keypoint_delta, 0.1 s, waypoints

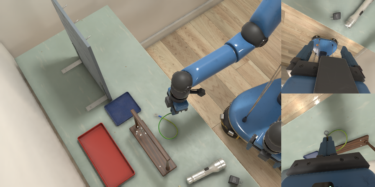R 24 1249 518, -12 99 -8, 32 -4 -95, 5. L 320 1156 302, 0 100 0, -77 0 64, 94. Base. Camera 1338, -8 90 43, 100 9 0

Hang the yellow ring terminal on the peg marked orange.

R492478511514502480506499488 L500500500 B500500500
